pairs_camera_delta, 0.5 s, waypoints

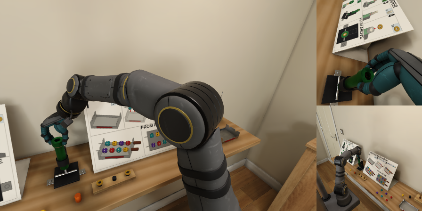R -322 115 506, -7 89 45, -99 -11 7, 28, tips 12 19 104, 18 60 105, 3 59 105. Base. Camera 516, 7 -89 -44

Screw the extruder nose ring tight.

position x=-1 y=+0 z=+0 rotation rx=-4.5 ry=+55.6 rz=+28.2 grip=-15 thumb thumb_x=+2 thumb_y=+12 thumb_z=-3 index index_x=+0 index_y=-9 index_z=-2 middle middle_x=+0 middle_y=-6 middle_z=-2 | base forward=+0 left=+0 turn_left=+0.0
